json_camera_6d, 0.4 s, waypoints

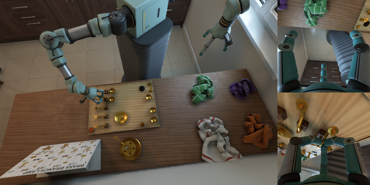R -283 39 1026, 45 30 84, -11 -91 39, 5, tips 0 -14 132, 8 5 131, -7 5 131. L 414 -269 774, 2 39 92, -75 61 -24, 142, tips 0 82 147, 71 -41 147, -71 -41 147. Base. Camera 1010, -2 -39 -92
{"right": {"position": [-0.283, 0.039, 1.026], "rotation": [-0.885, 0.270, 0.380, -0.112, -0.914, 0.391], "gripper": 0.005, "thumb": [0.000, -0.014, 0.132], "index": [0.008, 0.005, 0.131], "middle": [-0.007, 0.005, 0.131]}, "left": {"position": [0.414, -0.269, 0.774], "rotation": [0.660, 0.686, -0.308, -0.751, 0.614, -0.244], "gripper": 0.142, "thumb": [0.000, 0.082, 0.147], "index": [0.071, -0.041, 0.147], "middle": [-0.071, -0.041, 0.147]}, "base": [0.000, 0.000, 0.000]}

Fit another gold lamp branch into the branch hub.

{"right": {"position": [-0.277, 0.022, 0.966], "rotation": [-0.884, 0.272, 0.380, -0.113, -0.914, 0.391], "gripper": 0.000, "thumb": [0.000, -0.009, 0.129], "index": [0.007, 0.003, 0.130], "middle": [-0.005, 0.002, 0.129]}, "left": {"position": [0.414, -0.269, 0.774], "rotation": [0.660, 0.685, -0.309, -0.751, 0.613, -0.245], "gripper": 0.142, "thumb": [0.000, 0.082, 0.147], "index": [0.071, -0.041, 0.147], "middle": [-0.071, -0.041, 0.147]}, "base": [0.000, 0.000, 0.000]}
